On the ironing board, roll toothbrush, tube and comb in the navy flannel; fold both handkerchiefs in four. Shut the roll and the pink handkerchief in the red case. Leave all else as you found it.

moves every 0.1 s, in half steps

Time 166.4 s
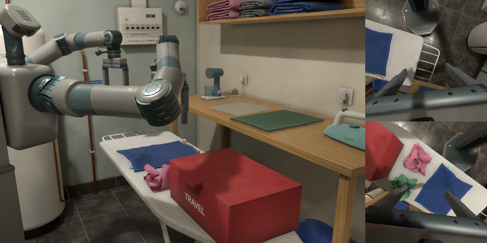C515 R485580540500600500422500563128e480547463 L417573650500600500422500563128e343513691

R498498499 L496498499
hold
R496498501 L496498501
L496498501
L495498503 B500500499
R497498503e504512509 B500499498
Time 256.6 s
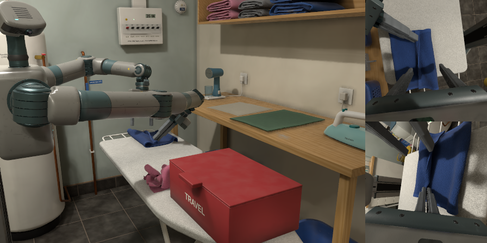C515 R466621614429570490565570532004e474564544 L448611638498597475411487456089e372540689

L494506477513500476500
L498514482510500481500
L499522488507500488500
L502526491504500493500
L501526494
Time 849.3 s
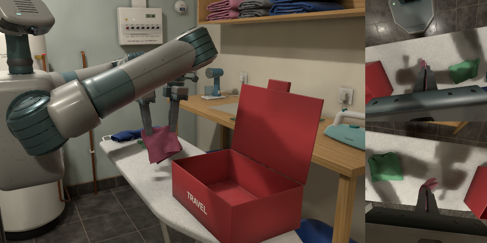C515 R487592552489599494542499409004e505512472 L466592542511599505457500590005e429540616

R507466480500504500500 L505466485e502456491
R506470482 L505470485500504500500e500456492
R505476486500502500500 L503476489
R503482489 L502482491
R502488493500502500500 L501488494
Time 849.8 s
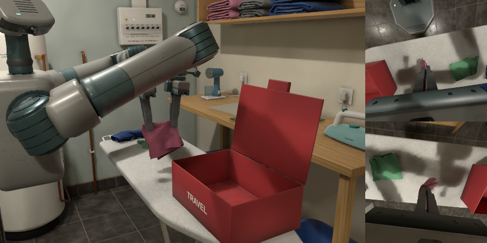C515 R488587549489599495540499408004e505509469 L467587540511599505459500591005e430532614

hold
hold
hold
hold
hold
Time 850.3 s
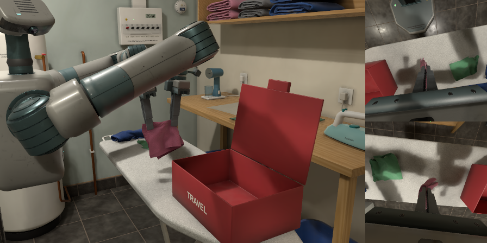C515 R489587549489599495540499408004e505509468 L467587539511599505459500591005e430531614

hold
hold
hold
hold
hold
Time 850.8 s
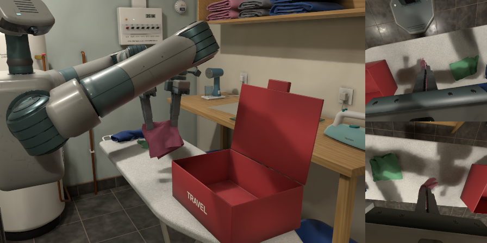C515 R489587549489599495540499408004e505509468 L467587539511599505459500591005e430531614

hold
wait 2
R501492494500502498500 L499492496500502500500
R502484489500504498500 L501484494500504500500
R506470482500508500500 L502472489500506500500
R507460478500512500500 L503460485500510500500
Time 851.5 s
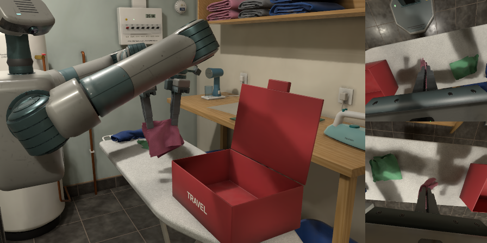C515 R489585548489599494538499408004e505507467 L467585539511599504461500592005e430530614

R511450469502518500500 L506450480500512500500
R514444464502520500500 L508442475500516500500
R516440457502522500500 L510440473500518500500
R517440453500524500500 L511442471500518500500
R518446448500526500500 L513448470500520500500e515470476
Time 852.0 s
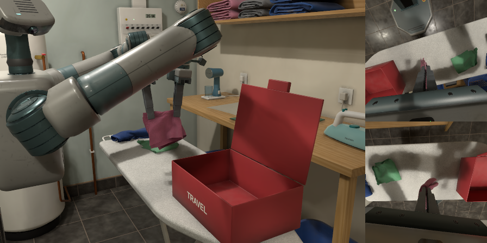C515 R492575541489599497526500403004e505501458 L469575535512599503470501595005e432525610

R520452446500528500500 L515452468500522500500e511460477
R519458444500528500500 L514458466500524500500e505450476
R521460441500530500500 L516460465498524500500e507458476
R520464440498530500500 L518464465498524500500
R522466439498532500500 L520466464498524500500
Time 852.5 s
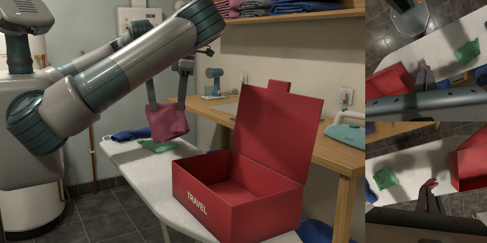C515 R496566530488599500506500400004e506496445 L473566529512599501485501599005e434516605

R524470437498532500500e499478436 L524470463500524498500
R523474435500532500500 L524474461500524498500
R523478433500530500500 L523478459500524498500
R521482433500530500500 L523484459500524500500
R521488433500530500500 L525488459500524500500
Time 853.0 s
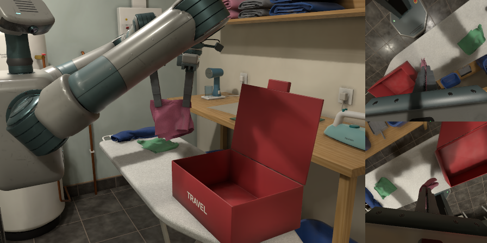C515 R500562519488599502487500401004e506492431 L477562522512599498500502600005e439514599

R523490435500530500500 L527492459498524500500
R523492433498530500500 L529492458498524500500
R522494431498532500500 L529494456498524500500
R520494431498532499500 L529494456500524500500
R522494429500532498500 L530496454500524498500
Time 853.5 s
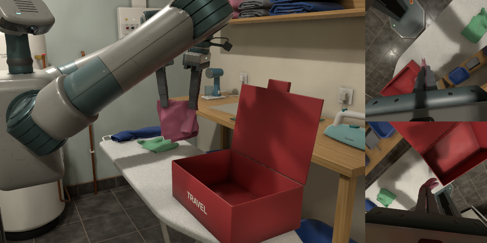C515 R506560504488599504464500407004e505491417 L484560513511599496518502598005e446516591

R522496429500530498500 L531496451500524498500
R522496429500530500500 L531496451498524499500
R522496429498530500500e486502433 L533496451498524500500
R522496429498532500500 L533496451498524500500e528504454
R520496429498530500500 L533498451500524500500
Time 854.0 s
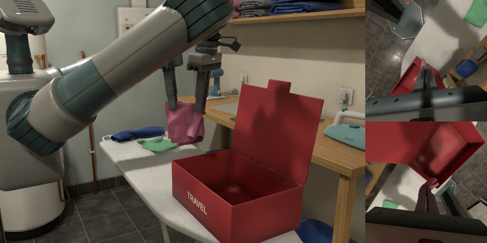C515 R511560490490599507445500416004e503491402 L491560503510599493534503594005e452517582

R520498429500530500500 L533498451500524498500
R520498427500528498500 L535500448500524498500
R520500427500528498500 L537500448500522500500
R520502427498528499500 L539502447500522500500
R520502427498528500500 L539502447500522500500
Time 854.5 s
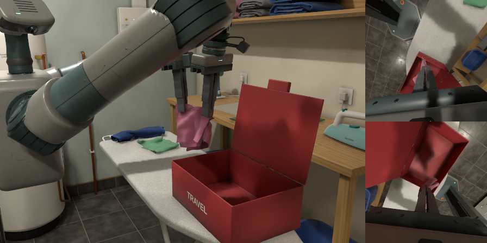C515 R515560477491599509431500427004e499494388 L497560494508599492547504588005e457517571

R518504428498528500500 L538504446500522498500
R518504428498528500500 L538506444498522499500
R518506428500530500500 L535508442498522499500
R518510430500530498500 L533510443500522500500
R519514432498526499500e481526445 L532514443500518500500
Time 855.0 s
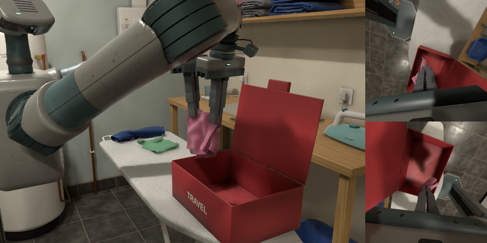C515 R519561462493599510417500444004e496499375 L506562481506599490561504579005e462519559

R519522434498520499500e484528450 L530520444500516500500
R520530438498514500500 L528530446500512498500
R517540444498510500500e497550455 L525540451500508498500
R514550454498510500500e505560460 L521552458500506498500
R510560463498510500500 L517560467500506498500
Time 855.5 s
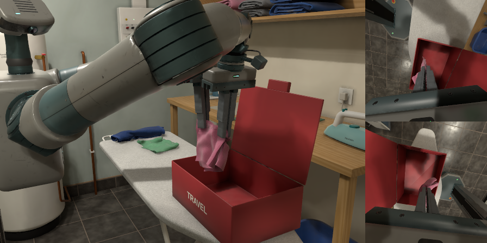C515 R523568449494599510412499453004e493507365 L512568470505599489568504574005e465523548

R502566475 L507566480
R497570486 L502570491
R492572494 L495574497
R491572496500500498500 L492574500500500500500
R493566498 L492570500
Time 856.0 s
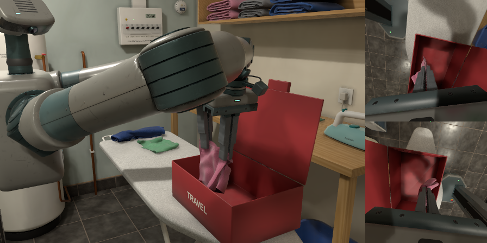C515 R524581446494599510410499456004e495515361 L513581467506599489569504572005e467531547

R493560498e510542489 L492560500
R496546499e511538493 L494548499
R496534499 L494534501
R496520501 L494520501
hold
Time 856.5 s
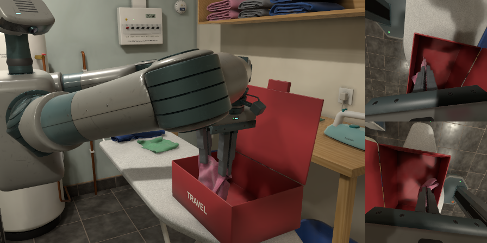C515 R523591446494599510410500456004e496521360 L513591467505599489569504572005e468537548

hold
hold
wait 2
L494498501
L490496500
R496496499500500502500 L485496497
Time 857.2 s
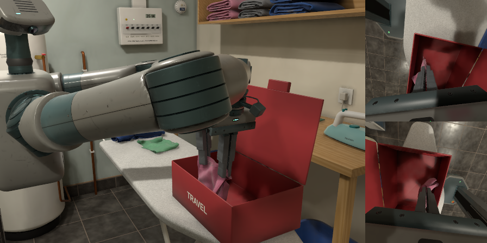C515 R523592446495599510410500455004e496522360 L512592467505599489569504572005e468537548

R494496499 L480496494
R494498501499500502500 L478498495
R497500503499500502500 L478500495
R503506505499500502500 L490506500
R508510506 L504512507
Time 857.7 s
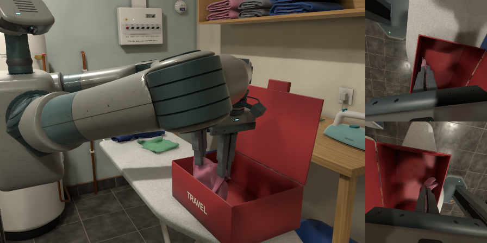C515 R523593446493599510411498455004e497522360 L509592466506599489569504572005e468537549

R512516507 L513516511
R514518509 L518518514
R514518509 L520518514
R516518508 L520518514
R516516508 L520518514
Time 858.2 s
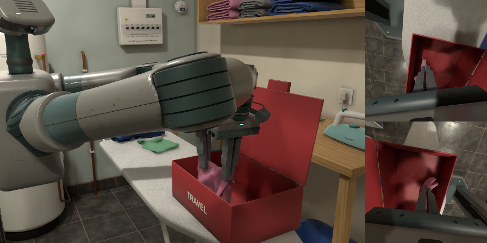C515 R526596448492599510411497455004e499522363 L513596468505599489569504572005e468540549

R519516510 L522518513501500498500
R519516512501502498500 L522516515
R519516512 L522516515
R519516512501502496500 L522516515501500498500
R521516511501500496500 L522516515501500496500
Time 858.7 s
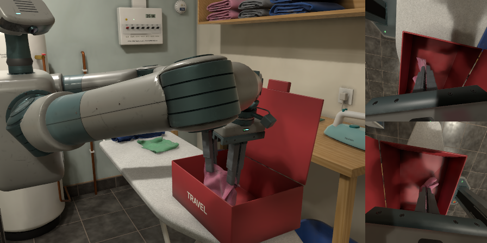C515 R530600450493599511410498456004e501523365 L518600470506599489569503572005e469542549

R521516511 L522516513
R519516512501500496500 L522518513501500496500
R519518510 L520518514
R517520510501500496500 L520520514503500497500
R516520508503500495500 L520522514503500495500
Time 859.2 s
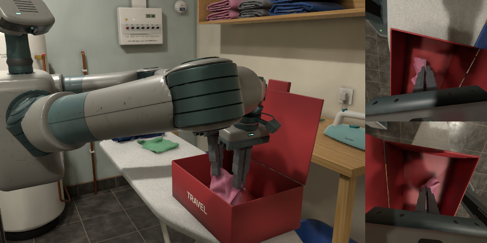C515 R534604452495599511410501456004e503524368 L523604472508599490569501572005e469544549

R514522509e506502509 L517522512503500495500
R514522507503502495500e506504509 L517522512503500495500
R514524509 L515522513503500495500
R514524507501502496500 L515524511503500495500
R514526507501502494500 L515526511503498495500
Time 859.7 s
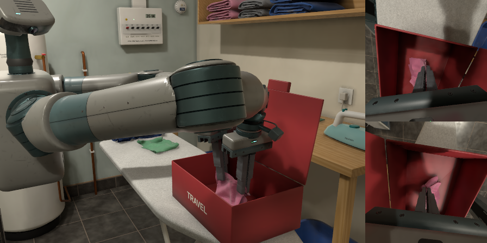C515 R537608453497599513410503456004e504525369 L526608474511599492569498572005e469546549

R512526507 L515526511503498495500
R510526508502500493500 L513526511
R510526506 L513526509503500495500
R510526506503500495500 L511528510503500495500
R509528504503502495500 L510528508502500493500
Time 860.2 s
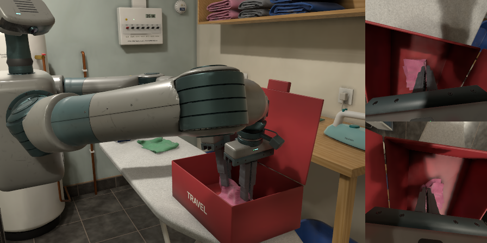C515 R540614455501599514410507456004e505528370 L529614476514599493568495573005e469549549

R507528504503502495500 L508528508
R505526503 L508526506501500496500
R505522503501500496500 L506524507501500496500
R502518501e506524501 L503518505
R500514502501500496500e503526495 L501514504501498498500
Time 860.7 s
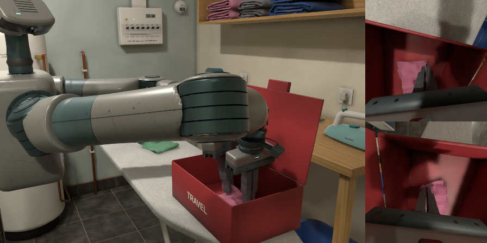C515 R542619456503599516410510457004e506530370 L532620477517598494568492573005e469552549

hold
R498504499
hold
hold
R500500500500502500510 L499500504501500498510
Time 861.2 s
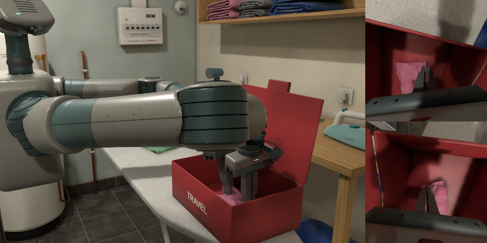C515 R542621456505599516411511457004e506533369 L532621477518598495568492573005e469552549

R502500501500502498512 L501500506501500498511
R505498503 L503502505503500495500
R505496505501502496505 L505500505503500495506
R505496505 L505500505
R505498505501502496507 L505498505503500495506
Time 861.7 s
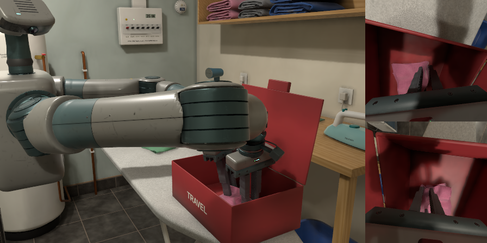C515 R543621456506598517410513458021e506533370 L533621478520598497567489573022e469552549

R505498505503500495500 L505498505
R505498505503500495508 L505498505503500495508
R505496505502500493500 L505496505502500493500
R505496505502502493500 L505496503502498493500
R503496505 L503496503
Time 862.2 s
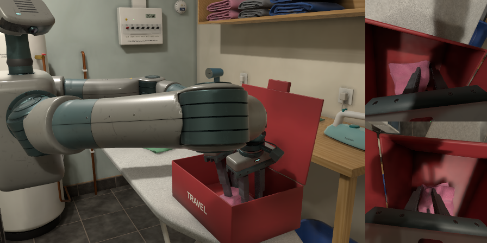C515 R545621457510598518410517459036e506533369 L535621479523597498567485573036e469551549

hold
hold
R498496500 L498496500
R499494502 L499494502501500498500
R500490502501500498500 L500490502
R505484505503500495500 L503484505503500495500
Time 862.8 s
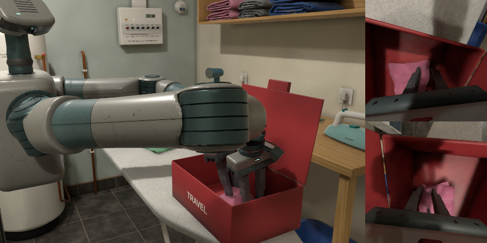C515 R546620457511598519410518459036e506533369 L535621479525597499566484573036e469551549

R507480504504500493500 L505478505502500493500
R507472504504500493500 L507472504502500493500
R505468505502500493500 L505466505502500493500
R505464505502502493500 L505462505502500493500
R503462503 L503460503
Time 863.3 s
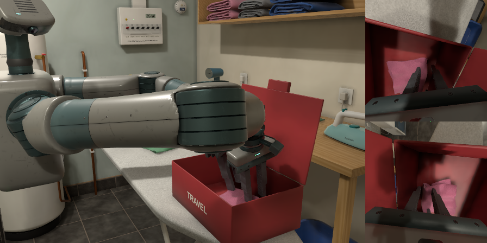C515 R547616458515597521411523460036e505532368 L537616480529596501565480573036e469547549

R501460504 L501462504
R499460502501500498500 L499462502
R498462500500500500500 L499462502
R496462499 L496462501500500502503
R494462499499498502500 L494462499499500502500
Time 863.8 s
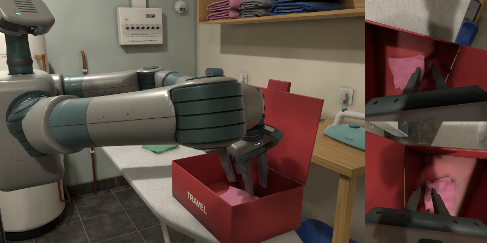C515 R548608458517596522411524460036e504530367 L538609480530596502565479573039e469543549

R491462498497498505503 L491462496499500504500
R491462498e500480508 L489462497497500505500
R489464497497500505500 L487462497
R486466495497500505500 L485464495497500505500
R485466495 L485464495
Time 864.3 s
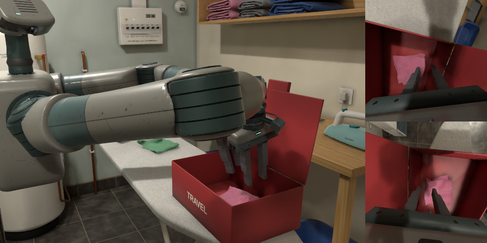C515 R547602458514597520411521460039e503527367 L536602479527596500566482573039e468539549

R485468495497500505500 L486466495
R486472495 L486470495499500502500
R489476497 L486476495499500502500
R489482498 L489482497
hold
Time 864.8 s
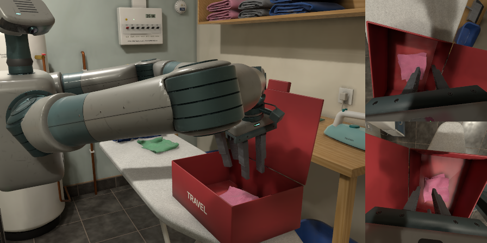C515 R544597457512598519411519459039e502525366 L534596478525597499566484573039e468536548

hold
hold
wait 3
R497498503 L495498505
hold
R495498505
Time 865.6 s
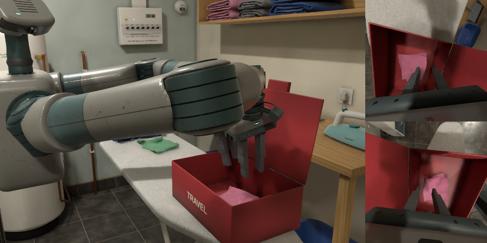C515 R544596457511598519411518459039e502525367 L534596479525597499566484573039e468536549

hold
hold
hold
R495484497499498502500 L494484501499500502503
R494470493499496502504 L490470502497500505504
R493448487499494502500 L483446504495498505500
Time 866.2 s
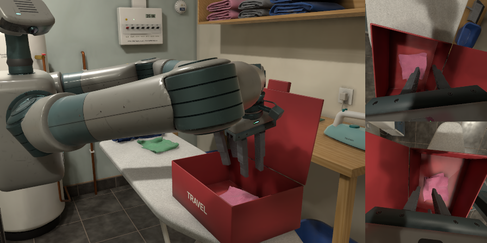C515 R544595457511598519411517459043e502524367 L533594479524597499566485573043e468535549

R489430482497492503504 L474430510494494508504
R489416470495486503500 L460420522492490510500
R488412458495480503504e483476488 L449422537493484512504
R491422447494472501500 L438436560493476512500
R494438440494466499503 L429454581495470512503
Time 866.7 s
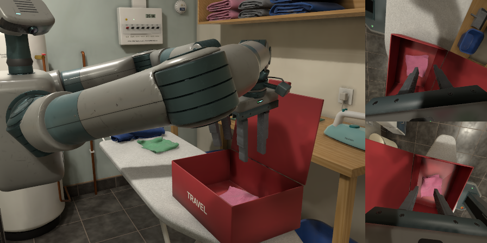C515 R542582452507598517414515451051e499520364 L527582482518598496562492578051e465528555

R497454437493466498500 L424468596497468511500
R502464438493466496503 L424478605497468511504
R504472439493468496500 L426484610497470511500
R504476441493470496504 L428488612496472509503
R505476445493470498500 L429492614498470509500
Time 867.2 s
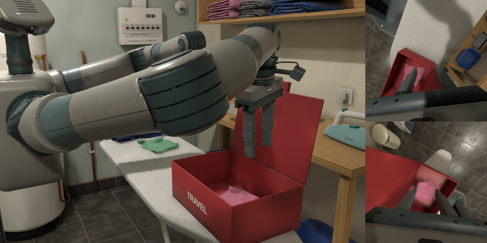C515 R543573438505599514429514430061e495522358 L512576503512599496543498590061e458526576

R506478447493468496503 L431496613498470509504
R504478448493466496500 L433498615500470508500
R504478448493466496504 L437502616500472508504
R505478452493464496500 L437504616499472506500
R503478452493464496504e489498490 L438506618499472506504
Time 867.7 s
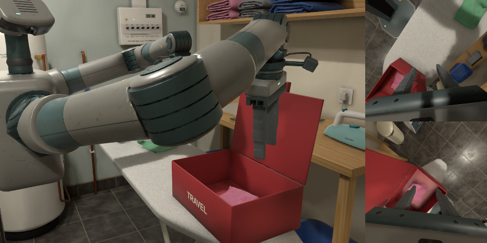C515 R545569428505599511447512416068e492524354 L500576526509600497525501597069e446527596

R503480454493464496500 L438508618501472506500
R504480456493466496504 L437510616501472506504
R504480456493466496500 L439512615501472506500
R504482458493464496504 L439516615501472506503
R505482460493464496500 L439518615499472506500
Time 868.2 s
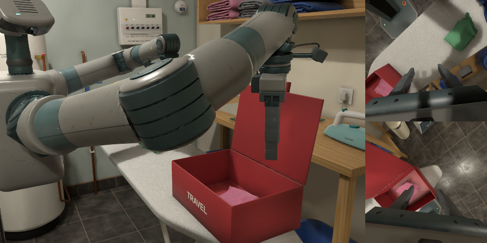C515 R546566419506600508470509405080e489524351 L489578549506600498505501600080e431531613

R505484460493464496503 L439518615499472506504e412516569
R505484462493466496500 L439518615499472506500
R503484462493466496504 L439518615501472506504
R504484464495464495500 L439520615501472504500
R504484466493464498503 L439522615501472504503
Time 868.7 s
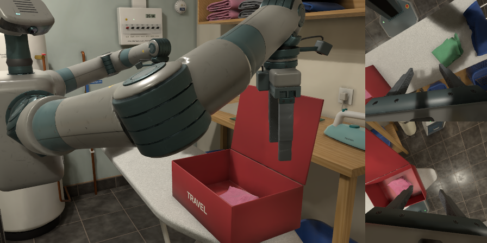C515 R547563411507600505494506400087e488526349 L478582572502600499486501599088e413534626

R505484468495466497500 L439522615501472504500
R505484470495468497500 L439522613501474504500
R503484470495470497500 L441522613501480504500e404518537
R503484470495474497504 L441522613500484502503
R504484472498476499500 L441524613500486502500
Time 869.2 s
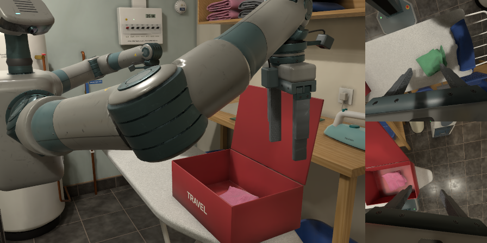C515 R549560405508600504516502401094e487526348 L466587594500600499470501595094e393539635

R502484473498476499500 L441528613500488500500
R503484477498476499500 L443530613502488500500
R503486477498476499504 L443532613502488500503
R503486477498478499500 L443532613502488500500
R503488477498478499500 L442534611500488500500
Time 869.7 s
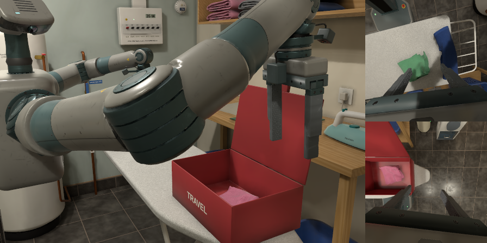C515 R550558400508600504532501405098e486527347 L456593617500600499462501593097e375544639

R502488481498480499500 L447532603500490500500
R502488483498480499500 L454528591502490500500
R501490487500484498500 L462522571
R500494492500488500500 L471516552502494501500e473504500
R499496494 L483510531e484498500
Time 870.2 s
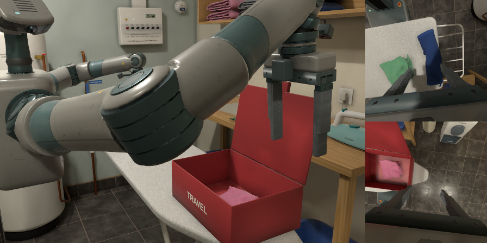C515 R550556397508600504544500410098e485527347 L447599634500600499457501590097e363547640

hold
L495500505
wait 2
L498498500
hold
L499502502
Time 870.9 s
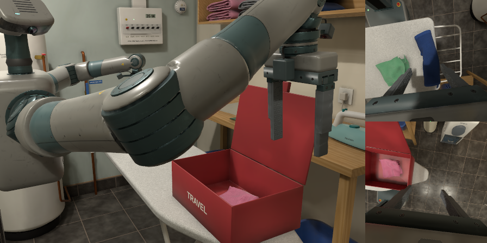C515 R550556396508600504545500411098e486527347 L446599636500600500456500590097e362547640

L497508505499500502500
L496516507497500505500
L492522510496500507500
L493528512496500507500
L491534514496500509500
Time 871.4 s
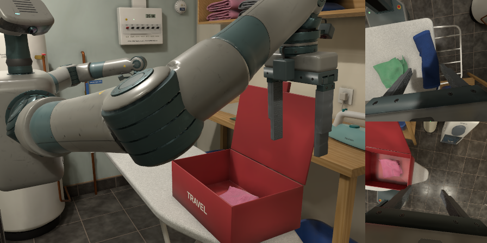C515 R550556396508600504545500411098e486527347 L446603637496600498456501590097e364548640

L492538516494500510500
L491542514495500512500
L491542513495500512500
L492542508495500512500
L493544506496498509500
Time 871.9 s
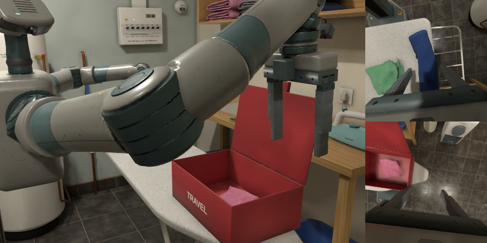C515 R550556396508600504545500411098e486527347 L445610640490599494456501590097e367550640

L493544504
L495544503
L496544501
L498542500
L498536500
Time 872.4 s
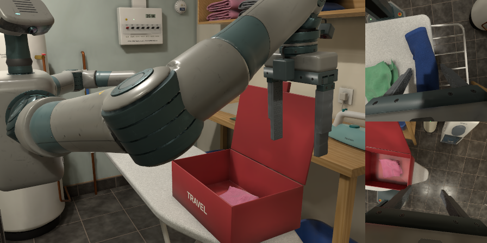C515 R550556396508600504545500411098e486527347 L444620641486599493455501589097e368554640

L498528500
L498520500
L498512500
hold
hold
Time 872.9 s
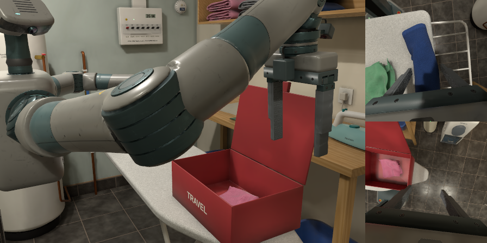C515 R550556396508600504545500411098e486527347 L444624641486599493455500589097e368555640

hold
hold
hold
hold
L499498496
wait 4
L498500500500502500497
